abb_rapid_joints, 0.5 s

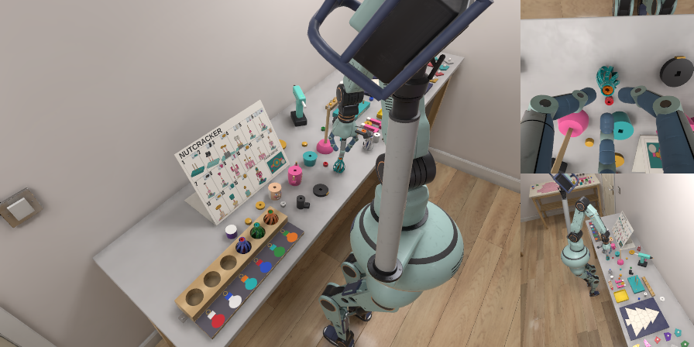R joints 34 10 137 9 27 -100, 251 -182 113, 0 0 -100, 53 85 0, 31, tips 0 -24 146, 20 12 147, -20 11 146. Torso joints 282. Base. Camera -166 748 970, 49 -53 -70, -77 -63 -6
MoveAbsJ [34.4,10.3,137.2,9.1,26.6,-100.2], vmax, fine, tool0;
g_MoveTo 31.0;
Set_thumb [0.0,-23.6,146.4];
Set_index [20.3,11.8,146.8];
Set_middle [-20.4,11.4,146.3];
Set_torso [282.5];
Set_base [0.0,0.0,0.0];

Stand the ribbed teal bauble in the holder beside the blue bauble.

MoveAbsJ [33.9,14.9,138.0,10.8,21.1,-101.5], vmax, fine, tool0;
g_MoveTo 31.1;
Set_thumb [0.0,-23.8,146.4];
Set_index [20.2,11.5,146.9];
Set_middle [-20.7,12.0,146.3];
Set_base [0.0,0.1,0.0];
